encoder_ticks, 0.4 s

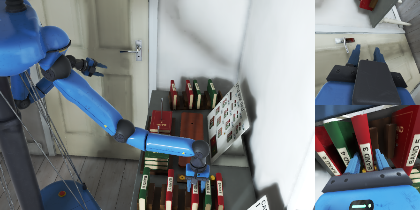R joints 50 40 53 0 -93 -100, 451 -665 111, 0 0 -100, -76 65 0, 46. L joints 4 -19 140 4 -61 -94, 482 231 268, 86 0 -50, -50 1 -86, 43. Torso joints 681. Base. Camera -256 -1354 1209, 48 67 -57, 82 -58 2
2622,2507,2650,2047,987,909,46,2094,1833,3635,2090,1355,976,43,681,0,0,2048

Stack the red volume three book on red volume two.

2622,2509,2648,2047,987,909,0,2093,1834,3635,2090,1355,976,43,681,0,0,2048
